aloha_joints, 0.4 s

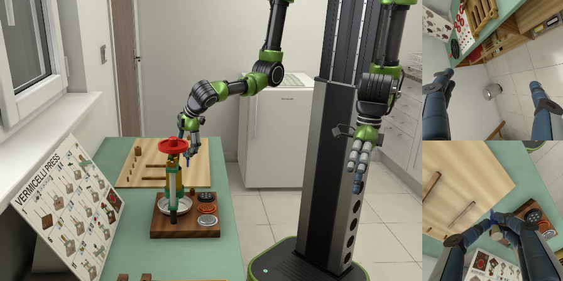R joints -2 1 90 -34 -78 -94, 517 -255 133, 14 11 -98, -20 98 8, 2, tips 0 -11 145, 12 9 147, -12 7 146. L joints 20 -10 120 0 -104 0, 473 364 258, 67 24 -70, -66 -24 -71, 126, tips 0 75 145, 12 -74 147, -12 -74 147. Torso joints 819. Base. Camera 1292 731 683, -62 -69 -37, -74 67 1
[0.351, -0.173, 2.090, -0.003, -1.821, -0.006, 1.00, 0.000, 0.075, 0.145, 0.012, -0.074, 0.147, -0.012, -0.074, 0.147, -0.026, 0.021, 1.579, -0.598, -1.366, -1.632, 0.01, 0.000, -0.011, 0.145, 0.012, 0.009, 0.147, -0.012, 0.007, 0.146, 0.819, 0.000, 0.000, 0.000]

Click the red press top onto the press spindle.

[0.352, -0.174, 2.092, -0.001, -1.820, -0.007, 1.00, 0.000, 0.075, 0.145, 0.012, -0.074, 0.147, -0.012, -0.074, 0.147, -0.213, 0.200, 1.347, -0.605, -1.371, -1.537, 0.00, 0.000, -0.006, 0.143, 0.012, 0.003, 0.145, -0.012, 0.004, 0.145, 0.819, 0.000, 0.000, 0.000]
